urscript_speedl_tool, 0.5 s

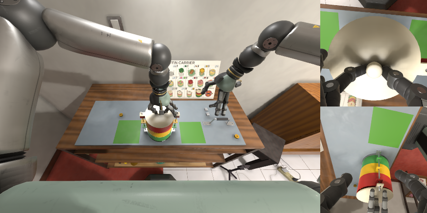R 243 414 374, -37 93 -4, 25 6 -97, 69, tips 0 -44 145, 23 103 129, 0 42 147, -23 102 129. L -2 468 328, 0 100 1, -100 0 -1, 20, tips 0 21 144, 23 -79 145, 0 -17 146, -23 -88 141. Base. Head 0 52. Camera 698, 0 79 61, 100 0 0

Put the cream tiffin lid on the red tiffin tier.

speedl(in_tool([0.000, 0.000, 0.000, 0.00, 0.00, 0.00]), a=5) # right
rq_move(115) # right
set_thumb([0.000, 0.000, 0.000]) # right
set_index([0.000, 0.000, 0.000]) # right
set_middle([0.000, 0.000, 0.000]) # right
set_ring([0.000, 0.000, 0.000]) # right
speedl(in_tool([0.000, 0.001, 0.003, 0.00, 0.00, 0.00]), a=5) # left
rq_move(244) # left
set_thumb([0.000, 0.000, 0.000]) # left
set_index([0.000, 0.000, 0.000]) # left
set_middle([0.000, 0.000, 0.000]) # left
set_ring([0.000, 0.000, 0.000]) # left
set_base([0.000, 0.000, 0.000])
set_head([0.00, 0.00])
